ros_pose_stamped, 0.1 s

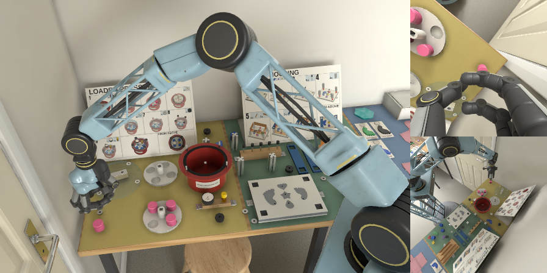R 843 128 123, 8 3 -100, 31 95 5, 45, tips 0 -35 176, 30 -20 143, 0 33 178, -30 -20 143. Camera 137 536 974, 43 -64 -64, -85 -53 -4
pose: {position: {x: 0.8432, y: 0.1280, z: 0.1229}, orientation: {x: 0.155, y: 0.987, z: 0.021, w: 0.035}}
gripper: {position: 0.0446}
thumb: {thumb_x: 0.0000, thumb_y: -0.0351, thumb_z: 0.1759}
index: {index_x: 0.0303, index_y: -0.0204, index_z: 0.1430}
middle: {middle_x: 0.0000, middle_y: 0.0328, middle_z: 0.1783}
ring: {ring_x: -0.0303, ring_y: -0.0201, ring_z: 0.1433}

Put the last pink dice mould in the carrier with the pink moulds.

pose: {position: {x: 0.8551, y: 0.1419, z: 0.1087}, orientation: {x: 0.090, y: 0.995, z: 0.026, w: 0.043}}
gripper: {position: 0.0439}
thumb: {thumb_x: 0.0000, thumb_y: -0.0347, thumb_z: 0.1758}
index: {index_x: 0.0303, index_y: -0.0203, index_z: 0.1435}
middle: {middle_x: 0.0000, middle_y: 0.0328, middle_z: 0.1782}
ring: {ring_x: -0.0303, ring_y: -0.0200, ring_z: 0.1425}
